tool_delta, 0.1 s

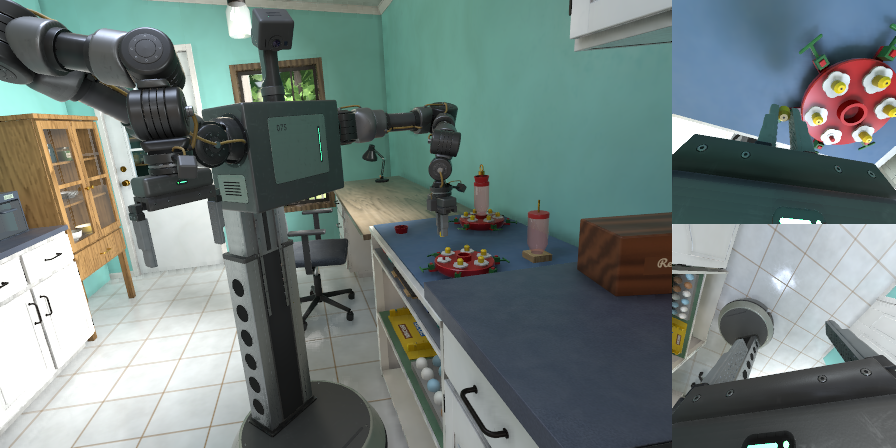R -258 171 596, 0 100 0, -63 0 -77, 110. L 314 377 1219, 0 100 0, 22 0 -97, 16. Base. Camera 481, -2 25 97, 100 10 0

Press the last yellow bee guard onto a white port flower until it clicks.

R500500500500500500500 L474551499500500500484 B500500500
